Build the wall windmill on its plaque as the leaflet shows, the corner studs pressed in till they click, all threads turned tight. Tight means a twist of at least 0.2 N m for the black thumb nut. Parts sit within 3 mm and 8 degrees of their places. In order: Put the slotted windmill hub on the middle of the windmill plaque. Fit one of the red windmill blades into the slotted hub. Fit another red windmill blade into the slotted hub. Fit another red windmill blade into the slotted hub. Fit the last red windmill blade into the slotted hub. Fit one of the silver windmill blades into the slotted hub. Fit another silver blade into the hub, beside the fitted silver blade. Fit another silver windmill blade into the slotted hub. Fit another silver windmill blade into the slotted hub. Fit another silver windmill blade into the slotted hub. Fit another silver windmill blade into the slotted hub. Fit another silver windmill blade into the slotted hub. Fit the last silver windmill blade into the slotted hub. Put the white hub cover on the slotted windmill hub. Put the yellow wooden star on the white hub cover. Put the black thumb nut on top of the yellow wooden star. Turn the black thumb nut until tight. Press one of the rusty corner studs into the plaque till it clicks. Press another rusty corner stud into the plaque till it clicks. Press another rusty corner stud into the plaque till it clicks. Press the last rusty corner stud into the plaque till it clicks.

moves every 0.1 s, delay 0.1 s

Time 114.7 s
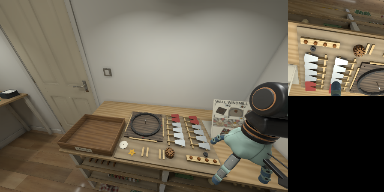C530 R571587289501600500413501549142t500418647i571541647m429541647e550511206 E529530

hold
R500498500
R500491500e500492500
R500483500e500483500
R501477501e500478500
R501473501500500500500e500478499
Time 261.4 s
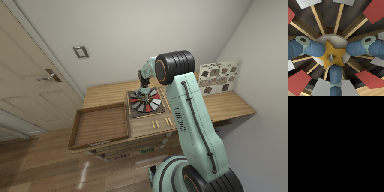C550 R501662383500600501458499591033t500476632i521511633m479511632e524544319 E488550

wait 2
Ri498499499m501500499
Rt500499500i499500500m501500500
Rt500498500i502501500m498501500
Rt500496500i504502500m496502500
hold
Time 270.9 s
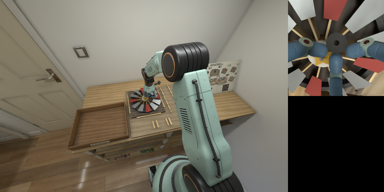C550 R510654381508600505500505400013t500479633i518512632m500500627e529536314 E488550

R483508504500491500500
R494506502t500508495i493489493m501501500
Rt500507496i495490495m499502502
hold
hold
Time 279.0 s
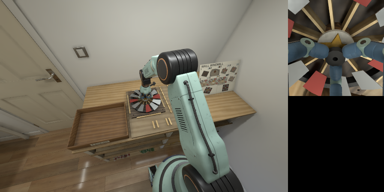C550 R503660383500600501508501400021t500481632i516508632m485509632e526542319 E488550

R500500500500545500500
R500499500500554500500
R500499500499556501500
R500500500500556501500
R500500500500556500500
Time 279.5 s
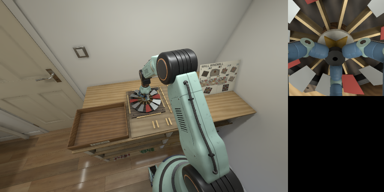C550 R503660383500600501433501426021t500481632i516508632m485509632e526543319 E488550

R500499500499555500500
R500499500499556501500
R500500500500557500500
R500500500500556500500
R500499500500556500500
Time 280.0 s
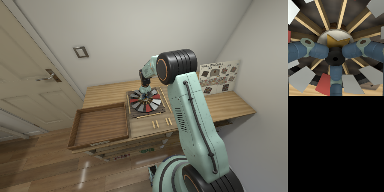C550 R503660383501600501405501532021t500481631i516508631m485509631e525543319 E488550

R500499500500557501500
R500499500500557501500
R500499500500557500500i490496494m509493494
R500500500500556500500
R500499500500556500500
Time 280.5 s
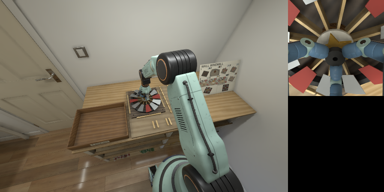C550 R503660383501600500471500596021t500481631i516508631m485509632e525543319 E488550

R500499499500556501500
R500500499500555501500
R500499500500557500500
R499499500500556500500
R499500500500556500500
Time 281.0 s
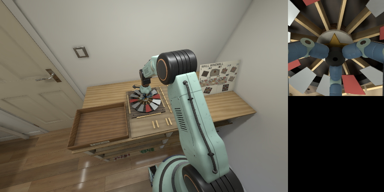C550 R503660383500600500569500573021t500481631i516509632m484508632e525543319 E488550

R500499500500557500500
R499499500500557500500
R499500500500556500500
R499499500500556500500
R499499500501556500500
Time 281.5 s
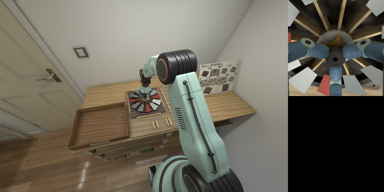C550 R503661383500600500597500475021t500481631i516509632m484509632e526543319 E488550

R499500500501549500500
R499499500500538500500
R499499500500524500500
R499500500500510500500
hold
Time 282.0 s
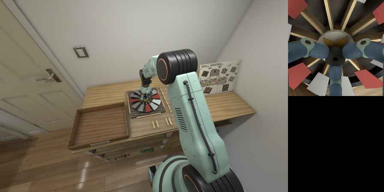C550 R503661383500600501551501414021t500481631i516509632m484508632e526543319 E488550

R500499500500500500500
hold
Rt500503498i495497497m505497497
R499500500500498500500t500501500i499500500m501500500
R499500501500493500500t500498500i502501500m498501500
R500500500500485500500t500496500i503502500m496502500
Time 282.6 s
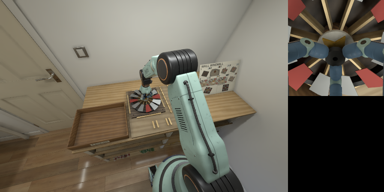C550 R503660383500600501550501413022t500480632i517509632m484509632e526543319 E488550

R500500500500472500500t500494500i505502500m494503500
R500500500500457500500t500495500i505503500m495503500
R500500500501447500500i503502500
R500500500501445500500
R500500500501443499500
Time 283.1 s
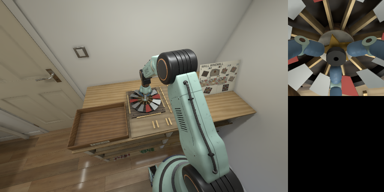C550 R503660383500600501591501459035t500474632i522513632m478512632e526543319 E488550

R500500500500443499500
R500500500500443500500t500501500
R500500500500442500500t500501501
R500500500501442500500
R500500500501442500500
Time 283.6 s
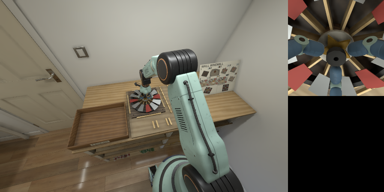C550 R503660383500600501573500569035t500474632i522513632m478513632e526543319 E488550

R500500500500442499500
R500500500500443499500
R500500500500442500500
R500499500500444500500
R500499500501443500500
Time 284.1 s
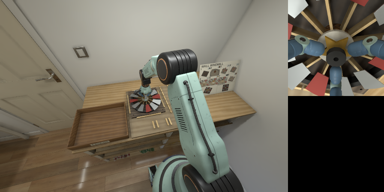C550 R503660383500600501483499599035t500475633i522513632m478513632e526543319 E488550

R500500500501443500500
R500500500500442499500
R500500501500443499500
R499500500501443500500
R500500500501443500500
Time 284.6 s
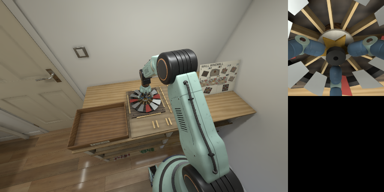C550 R503660383500600501402500521035t500475633i522513632m478513632e526543319 E488550

R500500500501443499500
R500500500500443499500
R500500500500443499500
R500500500501443500500
R500500500501444500500
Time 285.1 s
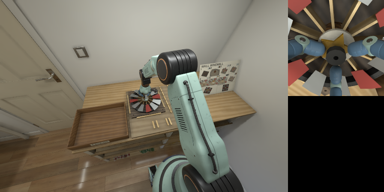C550 R503660383500600501435501424035t500475633i522513632m478513632e526543319 E488550

R500500500500444500500
R500500500500452499500
R500500500501465500500
R500500500500478500500
hold
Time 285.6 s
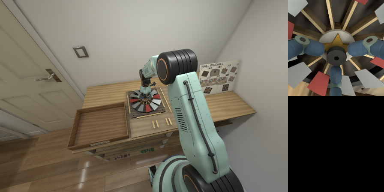C550 R503660383500600501510501401035t500475633i522513632m478513632e526543319 E488550

hold
hold
Rt500505500i496498500m504498500
hold
hold
Rt500503500i496497500m504498500
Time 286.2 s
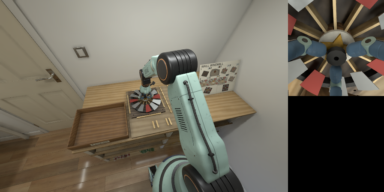C550 R503660383500600501517501402028t500479633i519511632m480511632e526543319 E488550

Rt500503500i496497500m504498500
Rt500503500m504498500
Rt500499500i499500500m501500500
Rt500502498i495497497m504498497
Rt500505496i491495494m508495494
Rt500507495i489494493m511494493
R500500500500506500500i490494493
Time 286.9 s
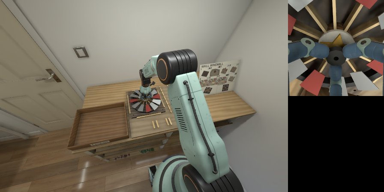C550 R503660383500600500517501401021t500481632i516509632m483509632e526543319 E488550

R500499500500517500500m510495494
R500499500500531500500
R500499500500545501500
R500499500500554501500
R500499500500556500500
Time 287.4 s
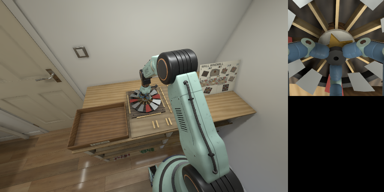C550 R503660383499600501464501407021t500482632i516508632m484509632e526543319 E488550

R500499500500557500500
R501499500500557501500
R501499500500556501500
R500499499499556501500
R500499499499556501500
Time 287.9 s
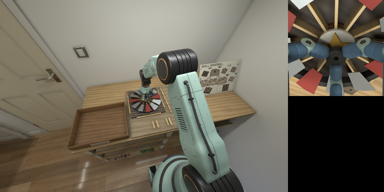C550 R503660383500600502400500497021t500481632i516508632m484509632e526543319 E488550

R500499499500557501500
R500499499500558500500
R500499499499557500500
R500499499499556501500
R500499499500556501500
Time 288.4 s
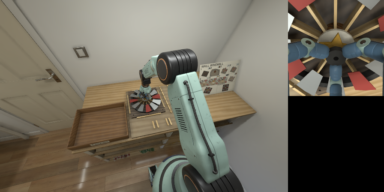C550 R503660383500600501449499586021t500482632i516508632m484509632e526543319 E488550

R499499499500557501500
R499499499500558501500
R499499499500557500500
R499499499499556500500
R499499500499557501500
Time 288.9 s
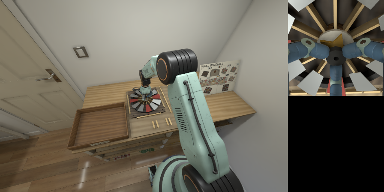C550 R503661383501600502542498591021t500482632i516509632m484509632e525543319 E488550

R499499500500557501500
R499499500500557501500
R499499500500556501500
R499499500500557500500
R499499500500557500500
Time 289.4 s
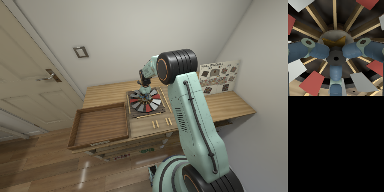C550 R503661383500600501600500508021t500482632i516508632m484509632e526543319 E488550

R499499501500557501500
R499499501500557501500
R500499501500550500500t500505497i489496493m508494494
R500499501500538500500
R500499500500524501500
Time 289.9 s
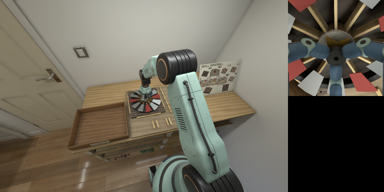C550 R503661383500600501557501418021t500482632i516509632m484508632e526543319 E488550

R500499500500511500500
R499499500500503500500
hold
hold
R500499501500499500500t500503499i495497497m505498497
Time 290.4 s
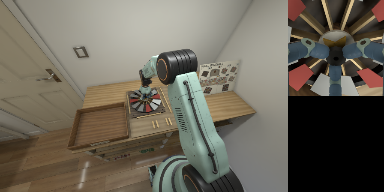C550 R503661383500600501548501412021t500482632i516509632m484508632e525543319 E488550

R500499501500496500500t500501500i499500500m501500500
R500499500500489500500t500498500i502501500m498501500
R500500500500479500500t500495500i503502500m497502500
R500500500500464500500t500493500i505502500m495503500
R500500500500451499500i506502500m496504500
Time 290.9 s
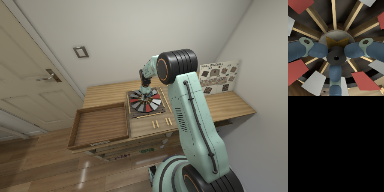C550 R503660383500600501574501433029t500477632i519512632m480510632e526543319 E488550

R500500500500445499500i504502500m497502500
R500500500500442500500m499501500
R500500500501442500500
R500500500501444500500i499500500
R500500500500442500500
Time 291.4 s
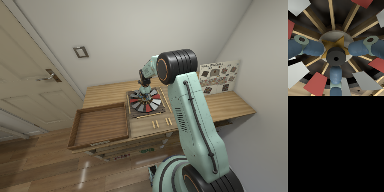C550 R503660383500600501595500533036t500474632i523513632m478512632e525543319 E488550

R500500500500443500500
R500500500500443500500
R500500500501442499500
R500500500501443499500
R500500500500443500500
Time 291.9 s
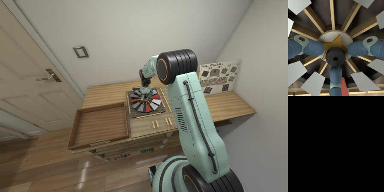C550 R503660383500600501527499596036t500474632i522513632m478512632e526543319 E488550

R500500500500443500500
R500500500500443500500
R500500500500442500500
R500500500501443500500
R500500500501442500500
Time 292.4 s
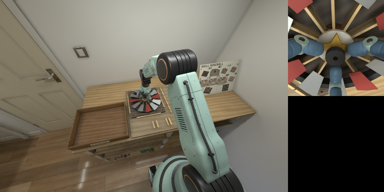C550 R503660383499600501427499569036t500474632i522513632m478512632e526543319 E488550

R500500500501443499500
R500500500501444499500
R500500500500443499500
R500500500500441500500
R500500500500442500500
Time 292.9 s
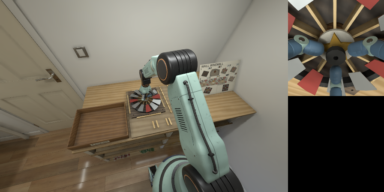C550 R503660383500600501405500468036t500474632i522513632m478512632e526543319 E488550

R500499500501443500500
R500500500501442500500
R500500500501444500500
R500500500501446499500
R500500500501458499500
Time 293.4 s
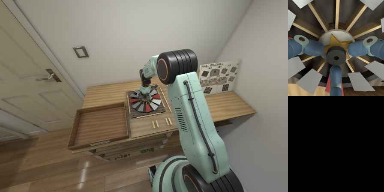C550 R503660383499600501483501402036t500474632i522513632m478512632e526543319 E488550

R500500500500472500500
R500500500500486500500
hold
hold
R500500500500500500500t500505500i496497500m504498500
hold
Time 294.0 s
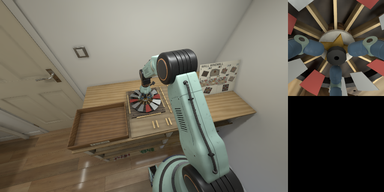C550 R503660383500600501518501402036t500474632i522513632m478512632e526543319 E488550

Rm504498500
Rt500503500i496498500m504498500
Rt500503500i496498500m504498500
Rt500503500i500500501m504498500
Rt500499500i499500500m501500500
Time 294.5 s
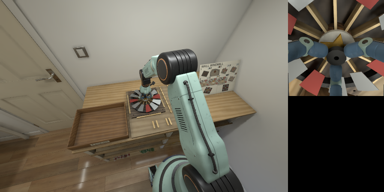C550 R503660383500600501518501402023t500480633i517510633m483509633e526543319 E488550

Rt500502498i495497497m504498497
Rt500504497i491495494m507496495
Rt500504498i493496496m505497497
R500500500500502500500i493496496m506497496
R500499500500511500500t500504498i493496496m507496496
R500499500500524500500
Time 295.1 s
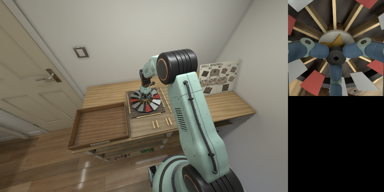C550 R503660383500600501512501401022t500481632i517509632m484509632e526543319 E488550

R500500501500539500500i492497496
R500500501499550501500m506496496
R500499500499555501500i491496495m507495496
R500500500500557500500t500505497i490496494m508495495
R500500500500556500500t500506496i489495493m510494493
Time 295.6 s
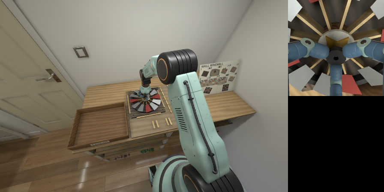C550 R503660383500600501437500422021t500481632i517509632m484509632e526543319 E488550

R501499500499557500500
R501500500499556500500t500506497
R501500500500556500500
R501499500500557501500m509494494
R501499500500557501500
